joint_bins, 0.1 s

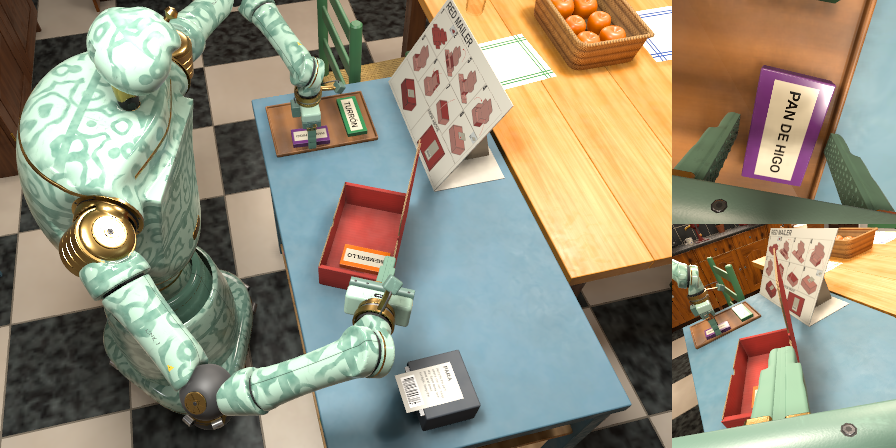R joints 62 40 -24 82 143 -92 -29, 598 -191 272, 15 95 -27, 99 -16 0, 0. L joints 94 79 -105 125 100 -85 88, 382 357 27, -1 -1 -100, 25 -97 1, 74. Torso joints 235. Base. Camera 558 -774 1213, -6 58 -82, 100 9 -1

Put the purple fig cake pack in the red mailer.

128 128 128 128 128 128 128 0 128 128 128 128 129 128 128 80 128 128 128 128
